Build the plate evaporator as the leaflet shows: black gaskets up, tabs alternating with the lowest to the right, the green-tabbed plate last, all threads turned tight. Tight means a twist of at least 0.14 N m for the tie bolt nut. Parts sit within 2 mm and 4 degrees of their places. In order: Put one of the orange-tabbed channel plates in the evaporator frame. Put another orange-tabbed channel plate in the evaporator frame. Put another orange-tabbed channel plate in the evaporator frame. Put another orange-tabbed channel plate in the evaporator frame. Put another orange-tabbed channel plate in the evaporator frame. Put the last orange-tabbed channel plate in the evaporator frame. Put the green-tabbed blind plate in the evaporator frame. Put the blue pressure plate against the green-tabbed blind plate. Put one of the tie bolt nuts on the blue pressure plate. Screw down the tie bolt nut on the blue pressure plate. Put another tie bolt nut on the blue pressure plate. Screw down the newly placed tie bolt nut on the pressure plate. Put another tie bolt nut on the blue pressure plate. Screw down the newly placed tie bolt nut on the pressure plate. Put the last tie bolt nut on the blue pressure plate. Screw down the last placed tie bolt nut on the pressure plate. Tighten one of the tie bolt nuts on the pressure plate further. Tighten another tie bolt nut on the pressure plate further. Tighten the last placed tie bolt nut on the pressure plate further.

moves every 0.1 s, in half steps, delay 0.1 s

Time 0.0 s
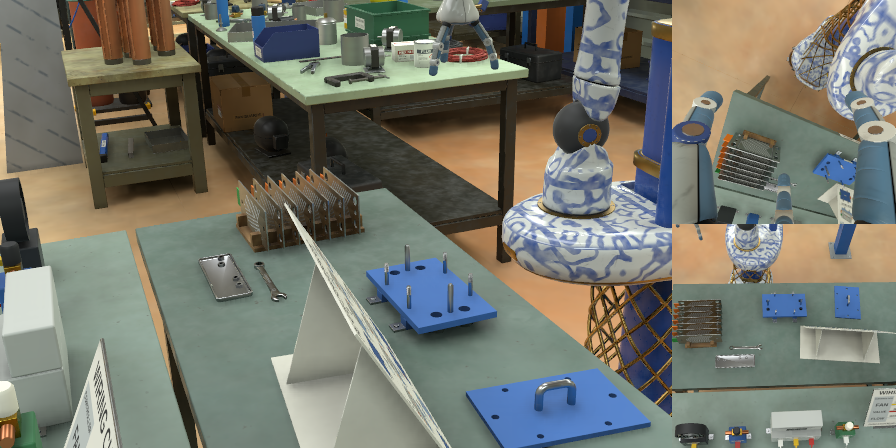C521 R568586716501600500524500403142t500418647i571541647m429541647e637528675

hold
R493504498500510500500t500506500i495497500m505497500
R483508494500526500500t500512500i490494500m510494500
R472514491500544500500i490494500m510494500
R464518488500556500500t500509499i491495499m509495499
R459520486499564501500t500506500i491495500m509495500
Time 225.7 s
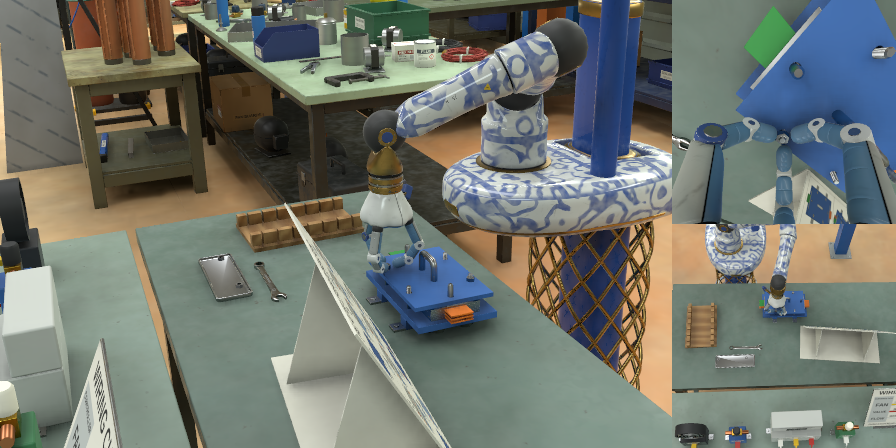C521 R520651595500600500571500429018t500483632i515509632m485509632e594556608

R499500501501382501500
R499498499501380501500
R500498500501382501500
R501498501501382501500
R500500500501380501500e483474517
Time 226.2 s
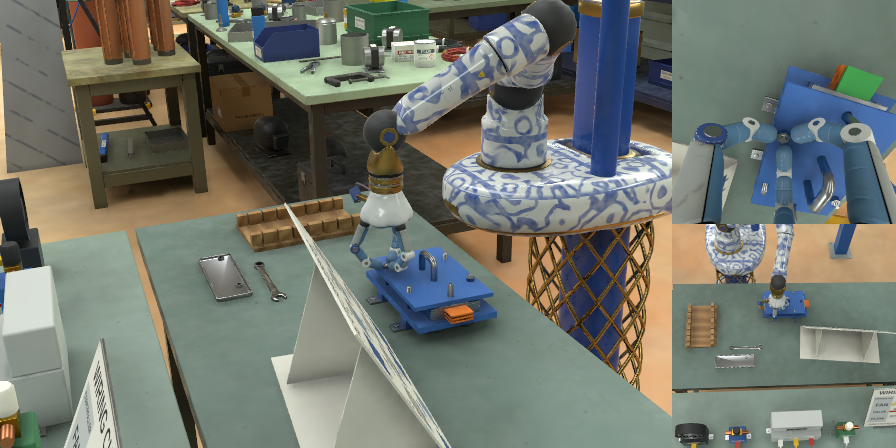C521 R520651595500600500595500530018t500483632i515509632m485509632e589548612

R500500500501382501500
R500498500501382501500
R499498501501382501500
R499500501501382501500
R500500500501382501500
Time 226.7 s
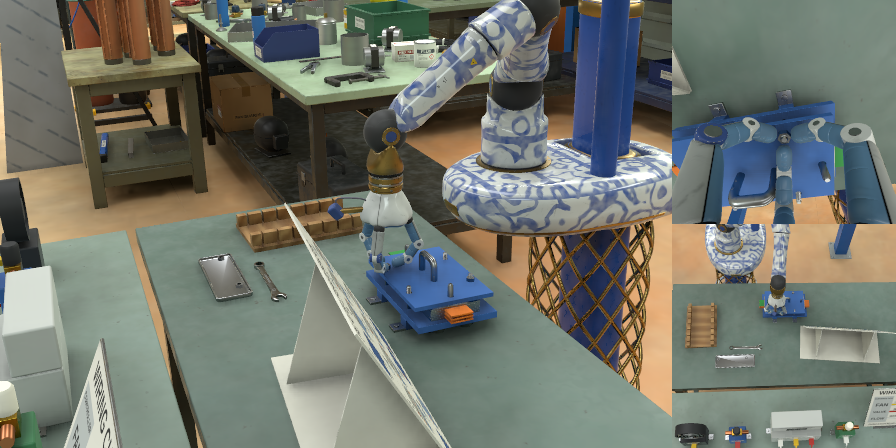C521 R520651595500600500518500598018t500483632i515509632m486508632e583541617

R500498500501380501500e475476523
R500498500500382500500
R499498501500382500500
R499498501501382501500
R499500501501380501500
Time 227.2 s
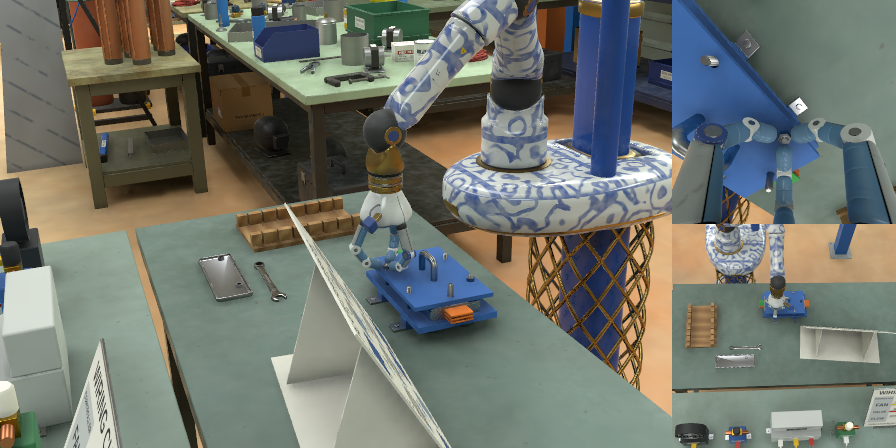C521 R520651595500600500421500561018t500483632i515509632m486508632e575535624

R500500500501382501500t500503500i498499500m502499500
R500498500501380501500t500505500i496498500m504498500
R500498500501388501500e475490521
R500500500500428500500t500504500i496497500m504497500
R500500500500472500500t500504500i496497500m504497500
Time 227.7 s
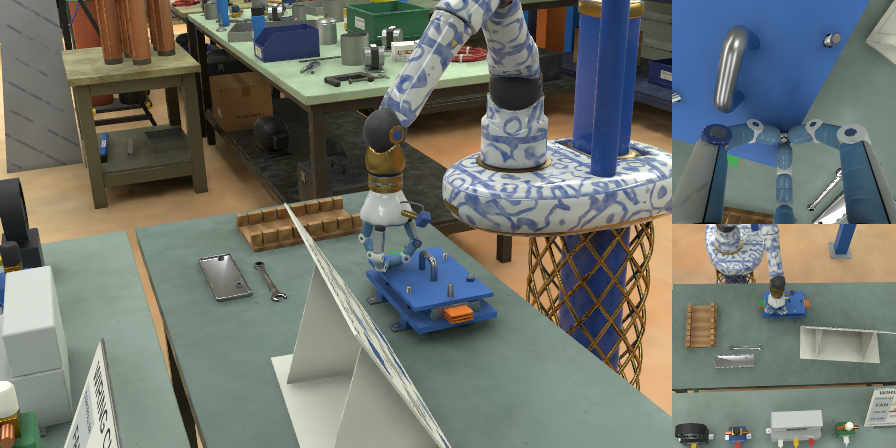C521 R520651595500600500404500473010t500487632i512507632m489507632e569532629

Rt500499500i496497500m499500500
Rt500502498i497498497m504498497
R500502500501510499500t500503497i496498496m505497496
R501502501500550497500t500504498i496498496
R501502501499592499500
